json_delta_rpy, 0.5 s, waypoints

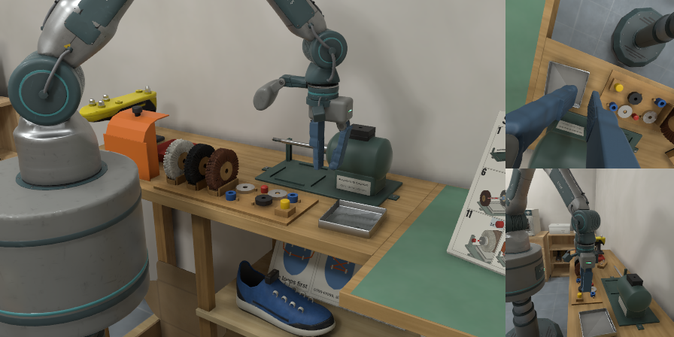R 458 -325 135, 0 0 -100, -18 98 0, 22. Base. Camera -480 -954 569, 70 62 -37, 65 -76 -3

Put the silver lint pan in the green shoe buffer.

{"arm": {"position": {"x": -0.6, "y": -2.2, "z": -91.6}, "rotation": {"roll": 0.0, "pitch": 0.0, "yaw": 0.5}}, "base": {"forward": 0.2, "left": 0.0, "turn_left": 0.0}}
